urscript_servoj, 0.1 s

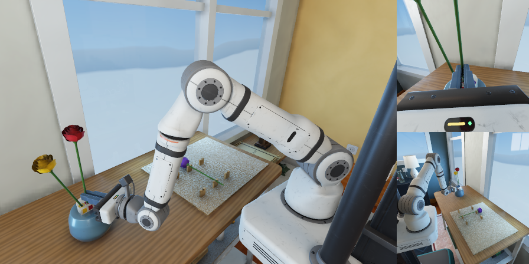R joints -62 54 113 29 -76 -7, 462 541 134, 82 56 -3, 56 -83 1, 4. Torso joints 492. Camera -157 617 616, 71 -56 -43, -60 -80 4
servoj([-1.0877, 0.9382, 1.9655, 0.5037, -1.3272, -0.1214])
rq_move(245)
set_torso([0.492])

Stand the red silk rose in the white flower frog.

servoj([-1.0878, 0.9394, 1.9656, 0.5036, -1.3284, -0.1206])
rq_move(210)
